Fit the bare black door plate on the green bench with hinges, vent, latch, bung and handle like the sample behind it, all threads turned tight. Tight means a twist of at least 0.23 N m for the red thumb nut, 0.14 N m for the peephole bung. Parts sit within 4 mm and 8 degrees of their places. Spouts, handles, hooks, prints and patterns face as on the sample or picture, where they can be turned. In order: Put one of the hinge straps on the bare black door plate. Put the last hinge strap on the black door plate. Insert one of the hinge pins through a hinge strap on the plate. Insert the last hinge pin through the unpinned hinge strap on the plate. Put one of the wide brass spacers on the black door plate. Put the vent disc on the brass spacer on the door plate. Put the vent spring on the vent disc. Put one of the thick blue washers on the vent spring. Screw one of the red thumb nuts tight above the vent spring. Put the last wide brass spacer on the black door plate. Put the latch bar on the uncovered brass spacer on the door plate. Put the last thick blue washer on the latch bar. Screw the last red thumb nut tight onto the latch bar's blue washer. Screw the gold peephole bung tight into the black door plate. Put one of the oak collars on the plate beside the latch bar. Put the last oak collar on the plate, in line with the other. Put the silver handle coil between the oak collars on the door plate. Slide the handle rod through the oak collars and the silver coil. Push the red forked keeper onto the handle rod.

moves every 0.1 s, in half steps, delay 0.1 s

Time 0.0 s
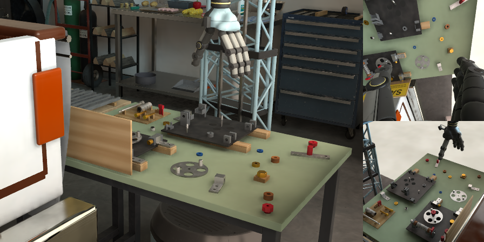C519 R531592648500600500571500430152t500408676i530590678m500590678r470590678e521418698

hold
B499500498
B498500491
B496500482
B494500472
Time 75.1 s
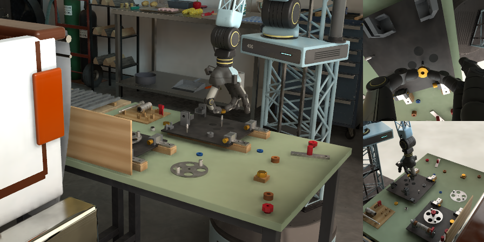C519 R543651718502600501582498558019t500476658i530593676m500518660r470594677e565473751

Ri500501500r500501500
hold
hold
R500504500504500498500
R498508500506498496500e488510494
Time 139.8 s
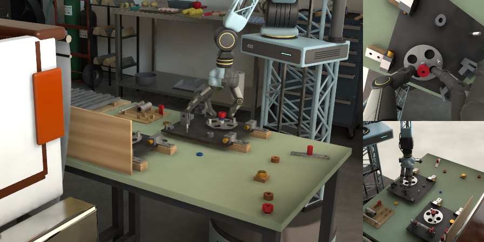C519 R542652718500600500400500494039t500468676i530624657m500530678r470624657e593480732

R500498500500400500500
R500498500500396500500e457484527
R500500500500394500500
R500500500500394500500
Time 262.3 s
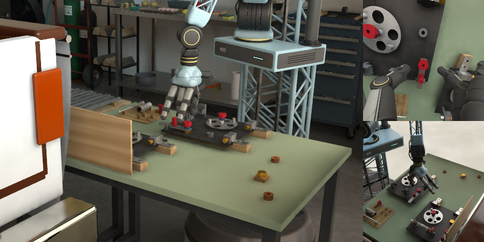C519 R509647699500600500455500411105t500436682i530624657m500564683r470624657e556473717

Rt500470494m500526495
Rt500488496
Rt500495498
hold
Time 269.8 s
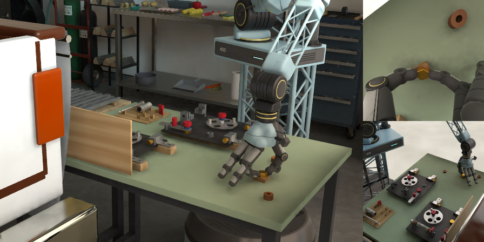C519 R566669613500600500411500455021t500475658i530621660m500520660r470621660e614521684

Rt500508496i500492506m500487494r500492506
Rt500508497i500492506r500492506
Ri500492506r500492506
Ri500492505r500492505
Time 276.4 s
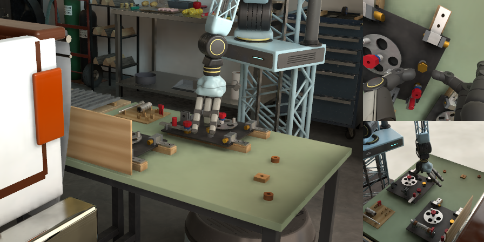C519 R530651690501600499475499403035t500470658i530624657m500529660r470624657e564473715

R500474500e526486513
R498492498e510496502
Re502502498
R500500500
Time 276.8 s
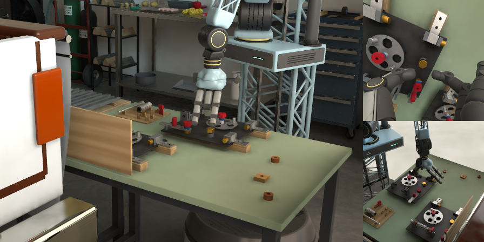C519 R529647690501600499475500403035t500470658i530624657m500529660r470625657e567471717

hold
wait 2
Rt500498503i500499502m500502503r500498502
Rt500486512i500491507m500515512r500490508
Rt500465520i500478515m500538519r500478515
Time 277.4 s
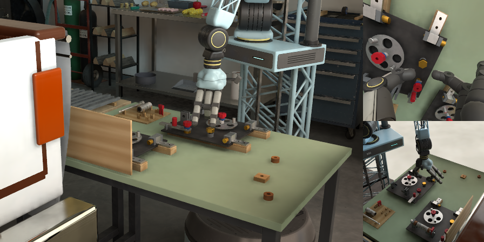C519 R530647690501600499475500403038t500469660i530625657m500530662r470624657e567471717

Rt500446516i500472518m500547516r500473518
Rt500453507i500482510m500541506r500475514
Rt500470499i500493503
Rt500486496i500501498m500513498
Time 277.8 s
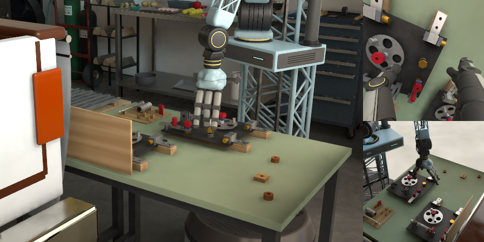C519 R530647690501600499475500403141t500417679i530592679m500580680r470596676e567471717

Rt500494498i500505497m500508499
Ri500506496m500505499
R500500500500496500500t500501499i500498497m500495499r500496500
R500498500500488500500t500506500i500494498m500491500r500493500
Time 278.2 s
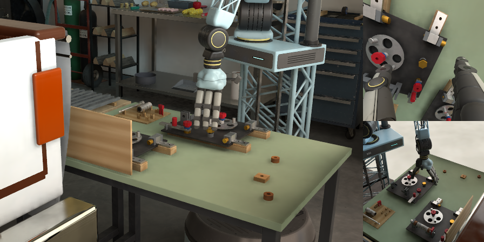C519 R530647690501600499475500403152t500408676i530589681m500590678r470591678e567471717

R500496500500478500500t500509500i500490498m500489500r500490500
R500496502500470500500t500510500i500494498m500490500r500490500
R500498502500466500500t500510500i500493499m500489500r500490500
R498498500500466500500t500508499i500492499m500489499r500490499
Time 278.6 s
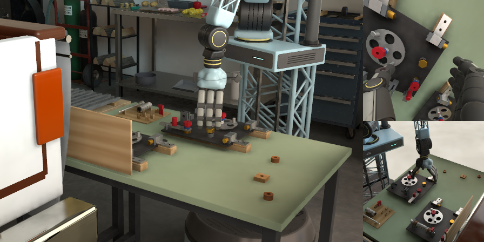C519 R530647690501600500493500400134t500418676i530579679m500576679r470578678e565470718

R500496500500464500500t500507499i500490499m500489499r500489499
R500494500500464500500t500506500i500490500m500489500r500489500e494496506
R500496500500464500500t500507500i500489500m500489500r500489500
R500496500500464500500t500508500i500489500m500489500r500489500
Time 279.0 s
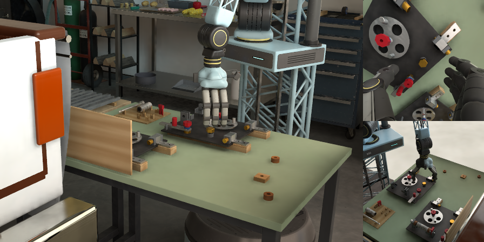C519 R530646690501600500521500402113t500427676i530567678m500563678r470565678e563469720

R500496500500464500500t500509500i500488500m500489500r500489500
R500496500500464500500t500509500i500489500m500489500r500489500
R500498500500464500500t500510500i500489500m500488500r500488500
R498498502500464500500t500510500i500488500m500488500r500488500
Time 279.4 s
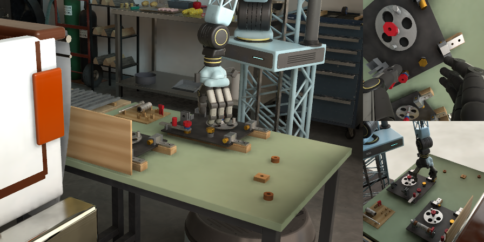C519 R530645689501600500547500412090t500436676i530554678m500549678r470552678e560468722

R500500502500464500500t500511500i500488500m500488500r500488500
R500502502500464500500t500510500i500488500m500488500r500488500
R502504500500464500500t500510500i500488500m500488500r500488500
R500504500500466500500t500510500i500488500m500495500r500489500e492502502
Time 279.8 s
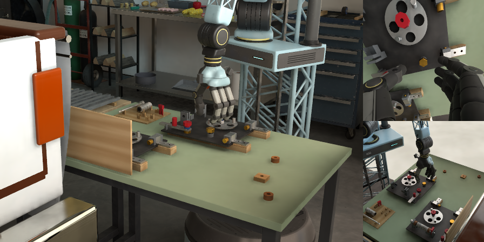C519 R530645690501600501570500428065t500447676i530540678m500535678r470538678e557468723

R500504502500466500500t500511500i500495500m500495500r500495500
R500504502500464500500t500512500i500495500r500496500
R500502500500464500500t500512500i500497500
R500502500500464500500t500512500
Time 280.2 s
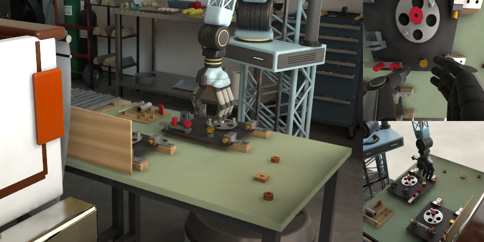C519 R530646690501600501587500450047t500459676i530531678m500529678r470530678e554468724

R500504500500464500500t500503499i500497500m500498500r500498500
R500504502500464500500t500502499i500499500m500500501r500499500
R500504500500464500500t500503500m500501500
R502504500500464500500t500504500i500499500m500499500
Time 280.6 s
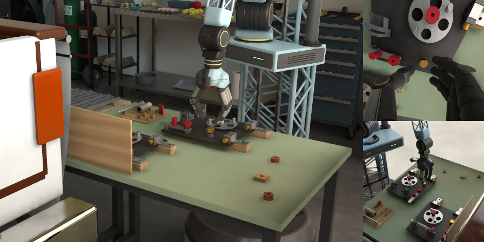C519 R530647690500600501597500476039t500466676i530528678m500528678r470528678e551469724

R500504500500464500500t500507498i500497499m500497499r500498499
R500504502498464500500t500502500i500501500m500501500r500501500e490500502
R500502502498464500500i500501500m500501500
R502502500500464500500
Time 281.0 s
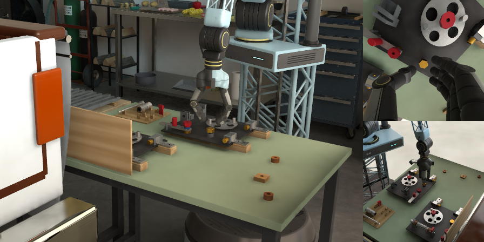C519 R530648690500600500600500503034t500470675i530527678m500527678r470527677e548469725

R500504500500464500500
R500504500500464500500
R500504500500464500500
R500502500500464500500
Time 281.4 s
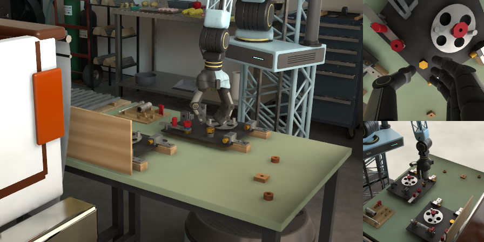C519 R530649690500600501595500531035t500469676i530528678m500528678r470528678e546470725

R500504500500464500500
R500504502500464500500
R500504500500464500500
R500502500500464498500
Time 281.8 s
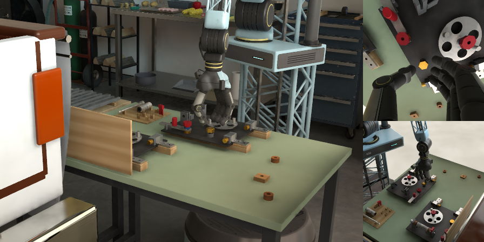C519 R530650690500600501583500556035t500469676i530528678m500528678r470528678e543470726

R500504502500464498500
R500504502498464500500
R502504500498464500500
R500504500500464500500
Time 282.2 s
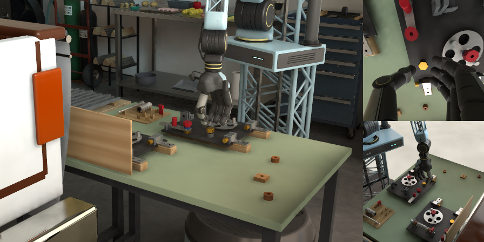C519 R530650690500600500564500577035t500469676i530528678m500528678r470528678e539471727

R498504500500464500500e478504507
R500504500500464500500
R500504502500466500500e470506509
R500506502500468500500
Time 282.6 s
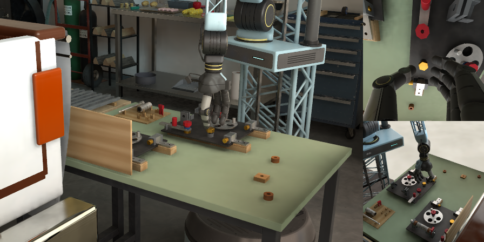C519 R530651690500600500541500591035t500469676i530528678m500528678r470528678e534472728

R500510502500474500500e472510503
R502516500500482500500
R500520500500490500500
R500522500e488518486
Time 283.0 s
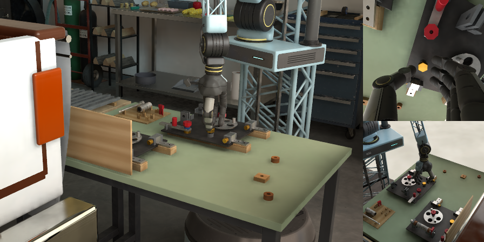C519 R530654690500600500524500597035t500469676i530528678m500528678r470528678e530475727

R500518500e488516488
R498514500e496510490
R500508500e502506492
Re502502496
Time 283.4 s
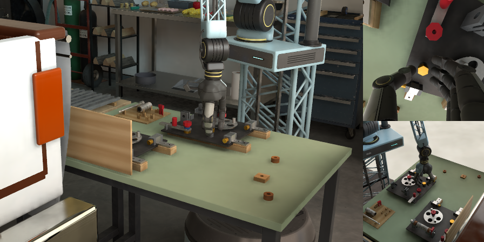C519 R530658690500600500524500597035t500469676i530528678m500528678r470528678e528478724

hold
hold
Rt500503500i500497500m500497500r500497500
Rt500507500i500493500m500493500r500494500
Rt500510500i500490500m500490500r500491500
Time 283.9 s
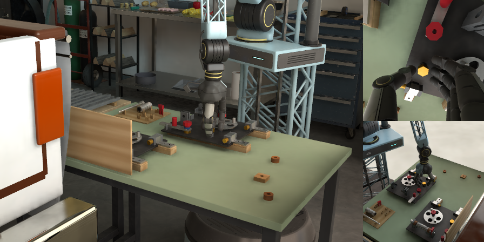C519 R530658690500600500524500597031t500472676i530526678m500526678r470526678e528477724

Rt500505500i500495500m500495500r500496500
Rt500499500i500495500m500496500r500496500
Rt500502499i500500499m500498499r500501500
Rt500507498i500498500m500497499r500498500
Rt500511497i500497499m500495499r500497499
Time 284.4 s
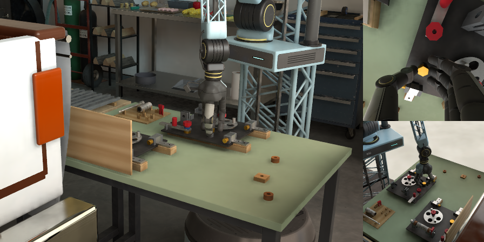C519 R530658690500600500524500597023t500475676i530519678m500521678r470521678e528477724

Rt500511496m500495498
Ri500497499m500493498r500497499
R500502502t500510497r500498499
hold
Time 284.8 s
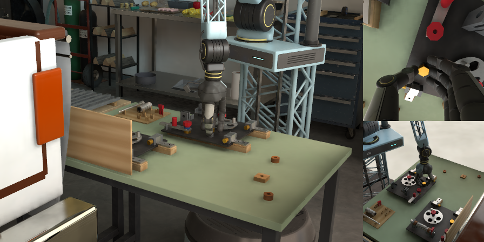C519 R530658690500600500524500597021t500477676i530516677m500522678r470517676e528478724

hold
Rt500509497
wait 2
R500502502500526500500
R500502502500556500500
R502502502500580500500
R500502502500598500500
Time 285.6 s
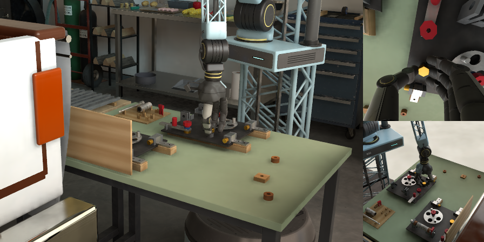C519 R530658690500600500549500587021t500477676i530516677m500522678r470517676e531477723

R502502502500604500500e536498481
R502502502500606500500
R502502500500606500500
R502502500500606500500
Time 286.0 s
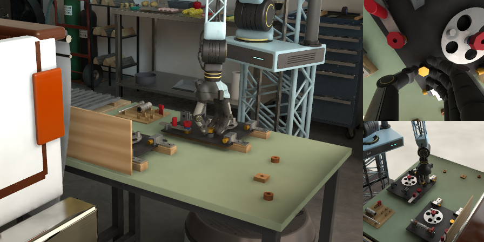C519 R530658690500600500596500527021t500477676i530516677m500522678r470517676e538477719

R502502500500606500500
R502502500500606500500
R500502500500606500500e532502483
R500502500500606500500
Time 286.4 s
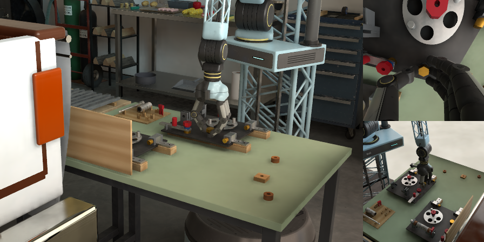C519 R530658690500600500587500450021t500477676i530516677m500522678r470517676e544477717

R502502498500604500500
R502502498500604500500
R500502500500606500500
R500502498500606500500
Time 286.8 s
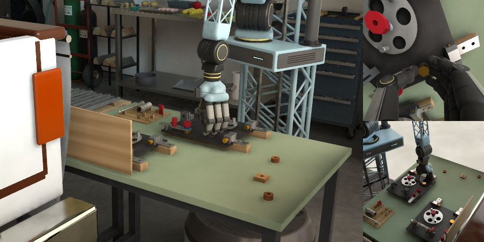C519 R530658690500600500526500403021t500478676i530516677m500522678r470517676e549477714

R500502498500606500500
R500502498500606500500e549508477
R500502500500606500500
R500502500502606500500
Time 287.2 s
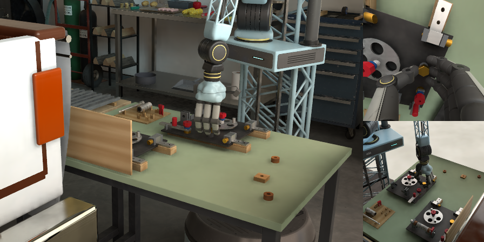C519 R530658690500600500449500414021t500478676i530516677m500522678r470517676e558478710

R498502500502606500500
R500502500500606500500
R498502500500604500500
R498502500500600500500
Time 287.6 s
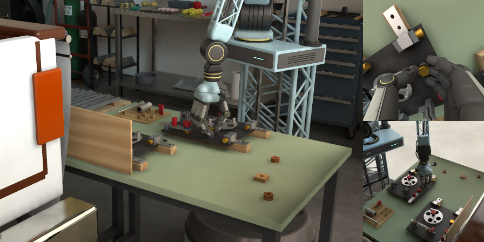C519 R530659690501600500403501476021t500478676i530516677m500522678r470517676e569481706

R500502500502596502500e555520475
R498502500502594500500e555522477
R498502500500592500500
R498502502500590500500e542520483
